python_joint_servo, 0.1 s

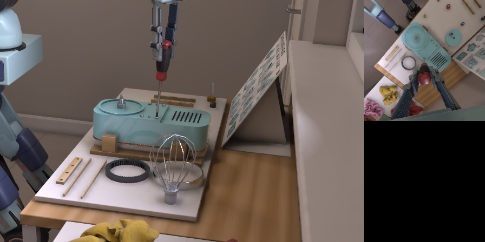R joints -1 24 -24 93 11 65 8, 506 -143 1022, 0 1 -100, 55 84 1, 31. Torso joints 329. Base. Camera 685 -1514 1366, -8 93 -35, 99 11 6
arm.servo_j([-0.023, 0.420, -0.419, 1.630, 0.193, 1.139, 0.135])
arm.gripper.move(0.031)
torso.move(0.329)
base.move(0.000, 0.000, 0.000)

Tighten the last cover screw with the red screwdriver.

arm.servo_j([-0.051, 0.426, -0.454, 1.640, 0.203, 1.126, 0.298])
arm.gripper.move(0.022)
